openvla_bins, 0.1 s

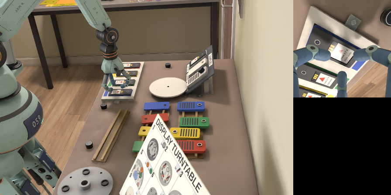R -136 -43 1538, 9 85 53, -99 1 16, 42, tips 0 -29 133, 25 14 133, -25 15 133. Base. Camera 803, -10 -84 -53

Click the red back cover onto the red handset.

128 127 128 128 128 128 72 128 128 128 128 128 128 128 128 128 128 128 128
